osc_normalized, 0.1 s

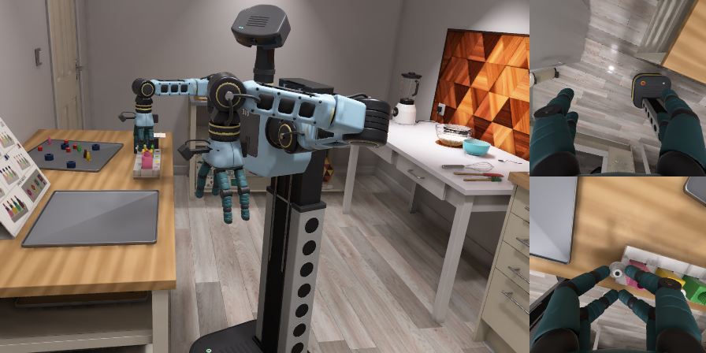R 269 -478 979, 1 1 -100, -6 -100 -1, 18, tips 18 -17 130, 19 17 131, -19 7 128, -19 -6 128. L 388 419 1124, 0 0 -100, 0 -100 0, 112, tips 19 66 131, 19 -66 131, -19 -66 131, -19 66 131. Base. Camera 772 1170 1482, -51 -79 -33, -85 52 7

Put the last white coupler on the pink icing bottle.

[-0.053, -0.048, -0.007, -0.004, 0.002, -0.001, 0.95, 0.000, 0.000, 0.000, 0.000, 0.000, 0.000, 0.000, 0.000, 0.000, 0.000, 0.000, 0.000, 0.000, 0.000, 0.000, 0.000, 0.000, 0.000, -1.00, 0.000, 0.000, 0.000, 0.000, 0.000, 0.000, 0.000, 0.000, 0.000, 0.000, 0.000, 0.000, 0.000, 0.000, 0.000]
